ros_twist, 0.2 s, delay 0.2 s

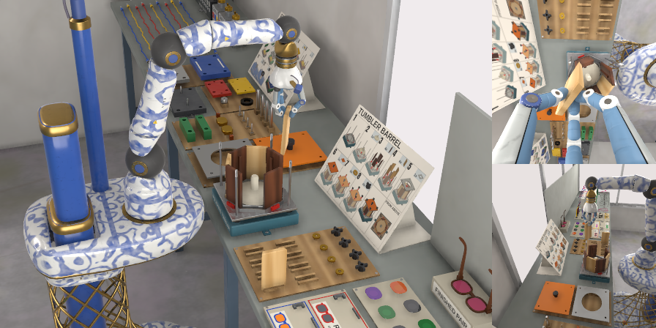R 467 -29 370, 0 0 -100, -87 48 -1, 7, tips 0 -18 147, 7 5 145, -7 4 145. Base. Camera -224 -1748 1349, 27 80 -53, 95 -32 0

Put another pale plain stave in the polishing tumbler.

twist: {linear: {x: 0.004, y: 0.028, z: -0.106}, angular: {x: 0.02, y: -0.01, z: 0.10}}
gripper: {position: 0.000}
thumb: {thumb_x: 0.000, thumb_y: 0.000, thumb_z: 0.000}
index: {index_x: 0.000, index_y: 0.000, index_z: 0.000}
middle: {middle_x: 0.000, middle_y: 0.000, middle_z: 0.000}
cmd_vel: {linear: {x: 0.000, y: 0.000}, angular: {z: 0.00}}
